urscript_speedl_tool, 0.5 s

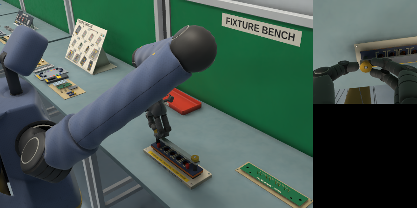R -41 832 1241, 0 100 0, 45 0 -89, 27, tips 0 -25 159, 15 24 160, -15 23 160. Base. Camera 927, -3 49 87, 100 5 0

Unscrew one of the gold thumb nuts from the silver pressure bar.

speedl(in_tool([0.002, 0.004, 0.001, -0.01, 0.01, 1.77]), a=5)
rq_move(211)
set_thumb([0.000, 0.000, 0.000])
set_index([0.000, 0.000, 0.000])
set_middle([0.000, 0.000, 0.000])
set_base([0.000, 0.000, 0.000])
